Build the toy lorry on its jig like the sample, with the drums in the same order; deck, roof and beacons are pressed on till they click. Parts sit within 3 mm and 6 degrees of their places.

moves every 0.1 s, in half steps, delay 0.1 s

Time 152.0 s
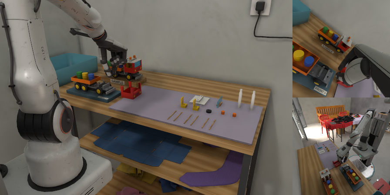C524 R457587521500600500551500586004t522548676i522584678m509562606r486557594l469555584e430489393

R564516491t500482500i499519500
R575530487500498500500t499482500i499518500
R577540486501496498500t500482500i500517500
R565550489t500483500i500516500
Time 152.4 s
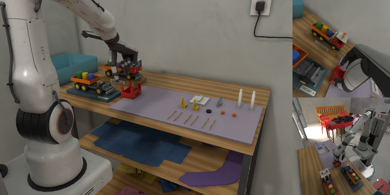C524 R471592519500600500549500587038t521526676i521608678m509562606r486557594l469555584e431489395

R543552491501498498500
R522544493
R508530497
hold
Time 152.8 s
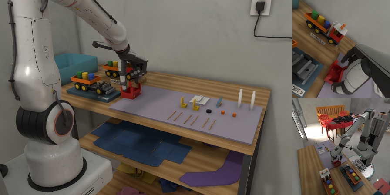C524 R479602518500600500548500588058t521512676i521621678m509562606r486557594l469555584e434490400

R499502497
hold
hold
R501510498
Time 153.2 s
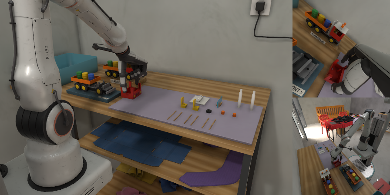C524 R479603518500600500548500588059t521512676i521621678m509562606r486557594l469555584e434490401

R501524498
R501530498
R501524498t500505500i500497500
R501514498t500507500i500495500
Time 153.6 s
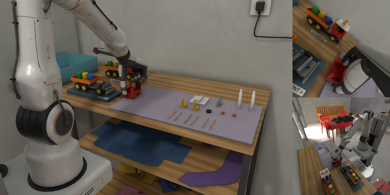C524 R479608518500600500548500588059t521512676i521621678m509562606r486557594l469555584e435490403

R501506498i500495500
Rt500505500i500495500
Rt500499500i500495500
Rt500503500i500496500m500500499
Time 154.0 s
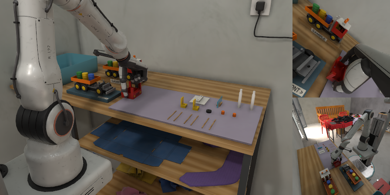C524 R480610518500600500548500588050t521518676i521616678m509562606r486557594l469555584e436490405

Rt501510500i501490500m500500496r500500497l501501497
Rt501518499i501485499m500499495r500500496l501501496
Rt501518498i502484498m500500495r500500496
Rt500519498i501482498m500500495r500500496l501501496
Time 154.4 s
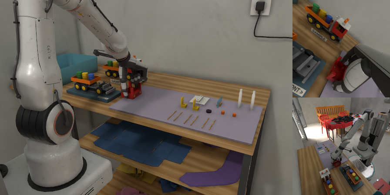C524 R480610518500600500548500588048t522519677i521615678m509562601r486557590l470556581e435490404

Ri501481498m500500496r500501496
Rm500500496r500501496l501501497
R501500498m500500496r500501496l500501497
hold
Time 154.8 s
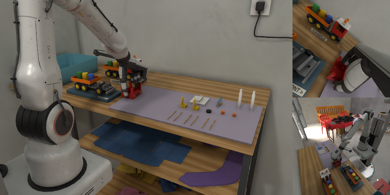C524 R480610518500600500548500588048t521519677i521614678m509562596r486558586l470557577e436490405

Rt501519498m500500496r500501496l500501497
Rm500500496r500501496l500501497
hold
R501494498m500501497r499502498l500501498
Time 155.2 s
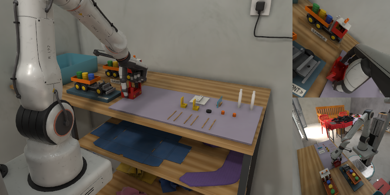C524 R480610518500600500548500588048t521519677i521614678m509562591r486559581l469559574e436490405

R501484498
R498466499
R494448499
R479436500
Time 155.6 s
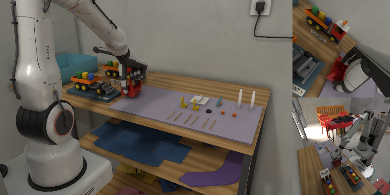C524 R479605518500600500548500588049t521519677i521614678m509563589r485561580l469560572e435490403

R461432505500502500500
R442440508
R427452509
R415464512499502502500
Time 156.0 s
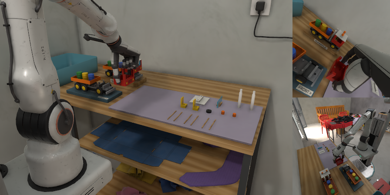C524 R470592519501600501549499587049t521519677i521614678m509563589r485561580l469559572e431489395

R409474513
R415486512
R430498508
R454510505
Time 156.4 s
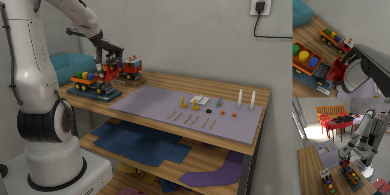C524 R451587522501600500550499587049t521519677i521614678m509563589r485561580l469559572e430489392

R478518502
R494516499
R499508497
hold
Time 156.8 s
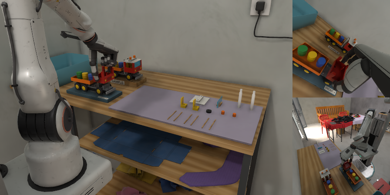C524 R446590522501600500550500587049t521519677i521614678m509563589r485561580l469559572e430489394

hold
hold
R501500498
R500502500500502500500
R500506500
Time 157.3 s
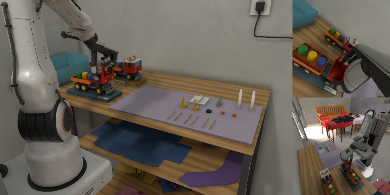C524 R446591522500600500550500587049t521519677i521614678m509563589r485561580l469559572e430489394

R500506500
R501506498
R501504498
R501506498
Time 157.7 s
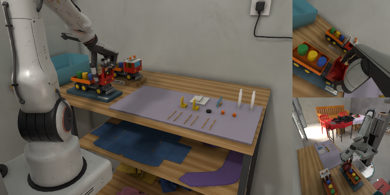C524 R446592522500600500551500586049t521519677i521614678m509563589r485561580l469559572e430489395

R501510498
R501510498
R501506498
R501504498
